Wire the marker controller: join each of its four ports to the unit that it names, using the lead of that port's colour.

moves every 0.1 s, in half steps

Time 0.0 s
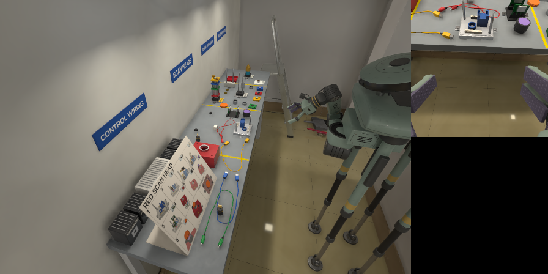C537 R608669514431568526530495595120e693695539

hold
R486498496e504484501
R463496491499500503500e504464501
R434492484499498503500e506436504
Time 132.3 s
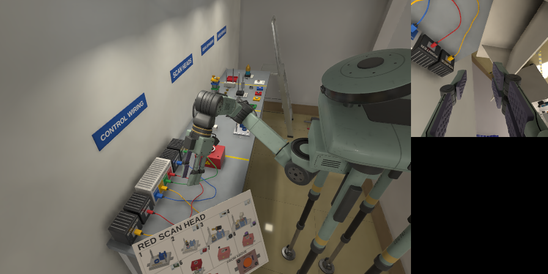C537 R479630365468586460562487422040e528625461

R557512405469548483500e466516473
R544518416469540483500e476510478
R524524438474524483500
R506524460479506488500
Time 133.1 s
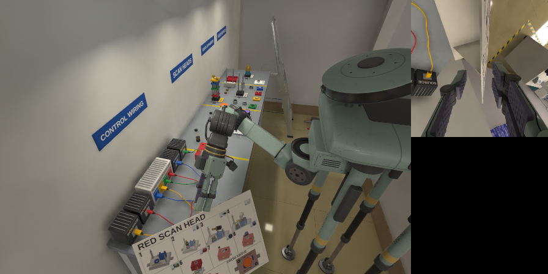C537 R486635348469580448539461417040e522631457

hold
hold
R498508492495498497485
R495518485490496495500
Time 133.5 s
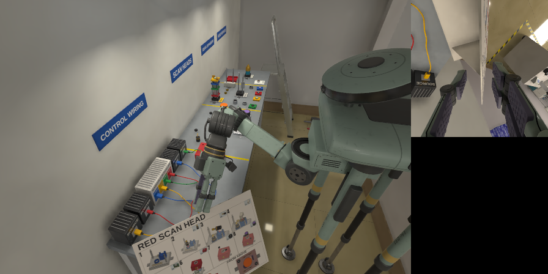C537 R486636347471579446539458418038e521632457

R492526482487496494500
R491528480487496494476
R492532475490496495500
R489534474495498497500
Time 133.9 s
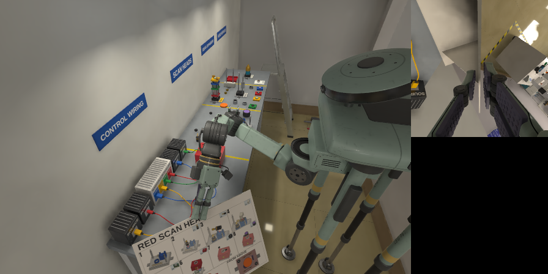C537 R484643342475575439540450423012e518640456

R489530474
R493524479
R496514489
hold
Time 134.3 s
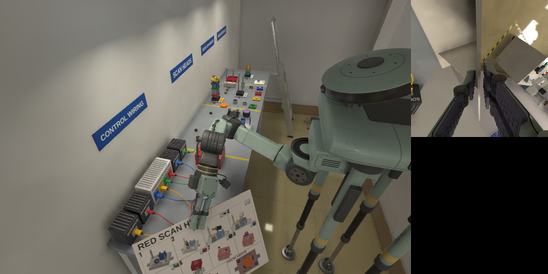C537 R483647338475575439539450423012e516642454

hold
R500500500500500500488
hold
hold
hold
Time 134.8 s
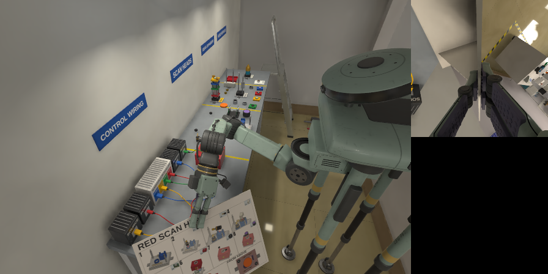C537 R483647338475575439539450423002e515642454

hold
hold
hold
hold
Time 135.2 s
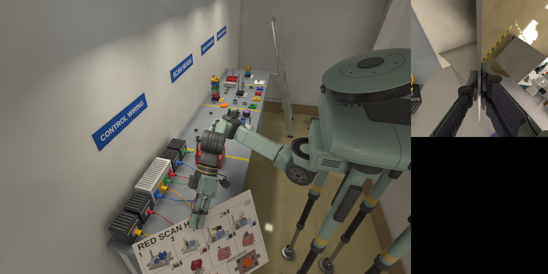C537 R483647338475575439540450423002e515642454

R500478500e504482499
R498454501e504470492
R497426503498498501500e501466485
R492408509496494501500e500468481
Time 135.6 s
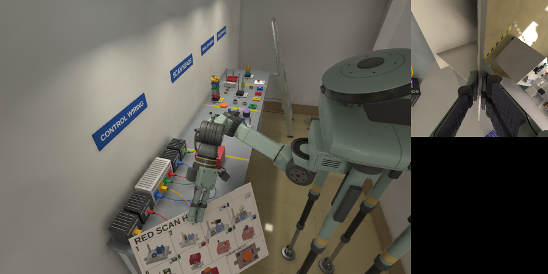C537 R482637339477576439541451423002e516637452

R479402526496484501500e498474482
R466412545496476501500
R456448565496468501500
R448482580496462501500
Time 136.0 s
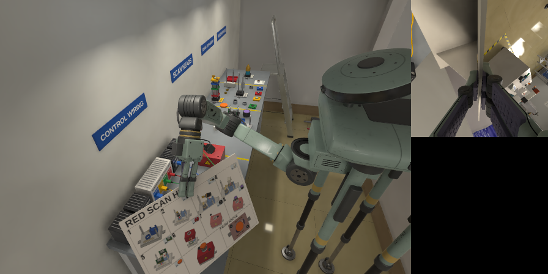C537 R475622350490576436556451433002e514634448

R446498587496460499500
R448500586497462499500
R451502588498462501500e492504488
R453508587498460501500e501484491
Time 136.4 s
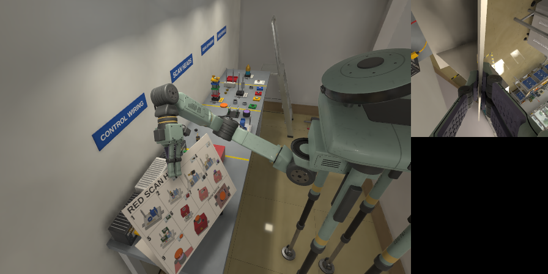C537 R464622369511575435574451455002e511638445

R464526588498464501500e508484504
R475544590498470501500e513496521
R488560586500478500500e521510539
R499568574501484497500e521524544
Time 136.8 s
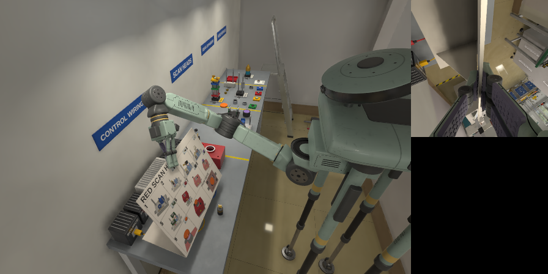C537 R459631385523575438582451471002e514637449

R504564545501492497500e512532536
R502552518e511526526
R499538504e510512518
R501526502501500496500e508502510
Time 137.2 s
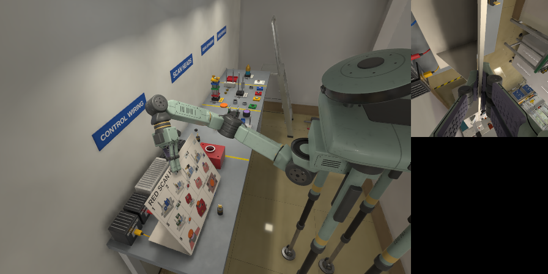C537 R460642391525575439583451474002e517642456

R499516503e506500506
R499506503
hold
hold
R500504500
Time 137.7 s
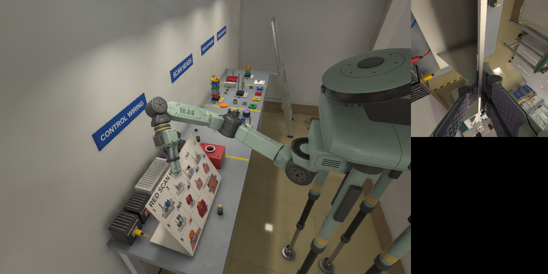C537 R460644391526575439583450474002e517642457

R500508500500500500514
hold
hold
hold
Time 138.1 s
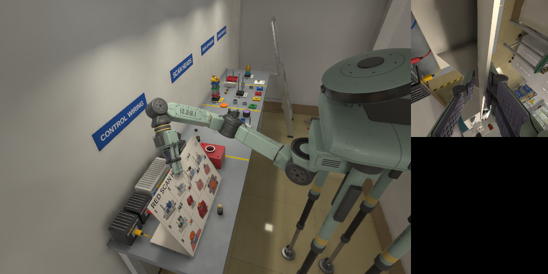C537 R460645391526575439583450474019e517643457

hold
hold
R498500501500500500520
hold
R500500500
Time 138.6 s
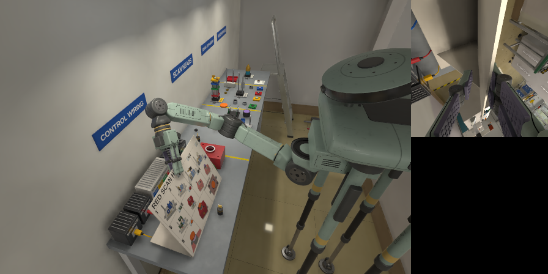C537 R460645391526575439583450474025e517643457

hold
hold
hold
hold
hold
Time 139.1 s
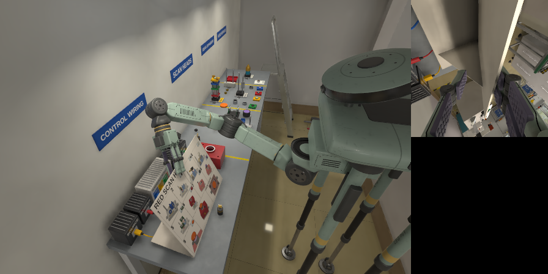C537 R460645391526575439583450474040e517643457

R494484513502502506500
R488466527504502511500
R485444543506504517500
R485434551506506519530e519446500
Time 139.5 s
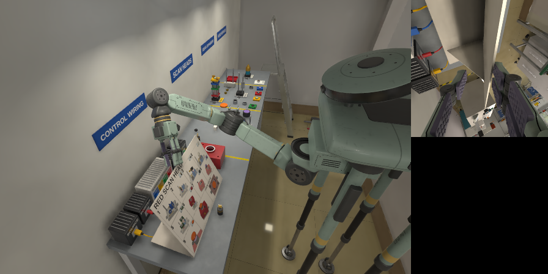C537 R457637398518579441586459471040e518638457

R498426553509508520500
R516430543508506518500
R523446530505504515500
R517466520503502510500
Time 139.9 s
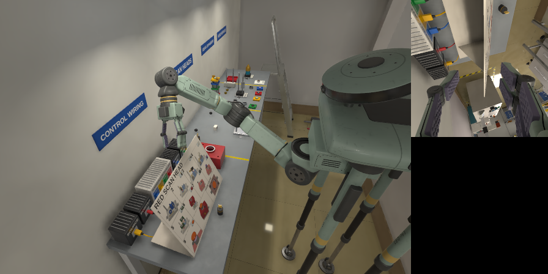C537 R460624406505583444589471465068e525629459

R508484510
R503494501
hold
hold
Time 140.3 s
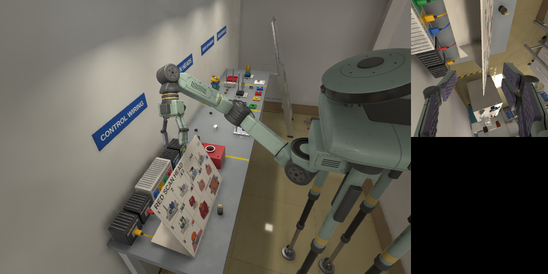C537 R461622407504583445590472465070e526628460

hold
hold
hold
hold
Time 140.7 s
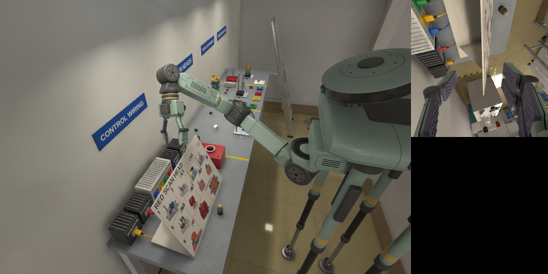C537 R461622407505583445589472465070e526628460

hold
hold
hold
hold
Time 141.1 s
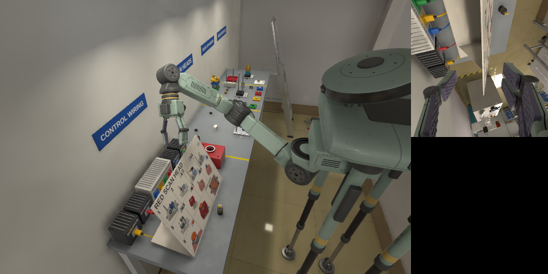C537 R461622407505583445589472465070e526628460

done
